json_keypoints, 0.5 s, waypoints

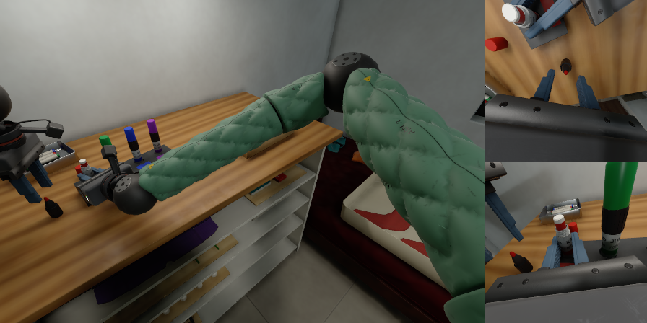R 607 399 57, 52 83 -17, 85 -53 0, 20. L 523 453 84, 0 0 -100, -98 -19 0, 40. Base. Camera 147 5 438, 80 -1 -59, -1 -100 1
{"right": {"points": [544.5, 299.1, 77.6, 590.4, 409.9, 57.0, 624.5, 388.4, 56.9]}, "left": {"points": [522.3, 453.2, 204.0, 492.9, 447.3, 84.0, 552.2, 459.1, 84.1]}, "base": [0.0, 0.0, 0.000]}

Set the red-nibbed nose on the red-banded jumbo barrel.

{"right": {"points": [544.3, 299.3, 77.5, 598.6, 404.8, 57.0, 616.0, 393.9, 57.0]}, "left": {"points": [523.2, 453.1, 158.7, 493.7, 447.3, 38.7, 553.1, 458.9, 38.8]}}
